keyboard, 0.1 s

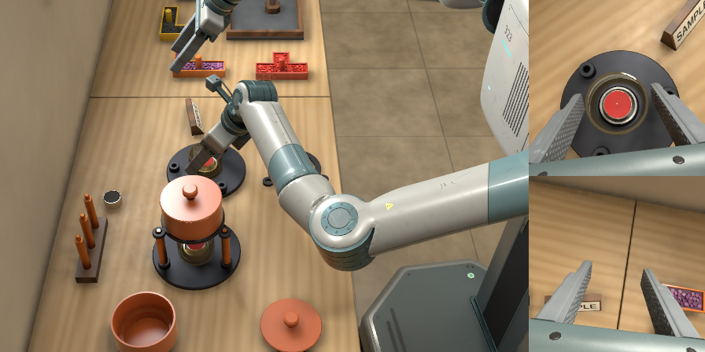R -195 981 1284, -58 82 -3, -5 0 100, 64. L -123 1072 1052, -43 86 26, 52 0 85, 87. Base. Camera 1122, 1 73 68, 100 -1 0

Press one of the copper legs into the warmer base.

L> a1 r14 s6
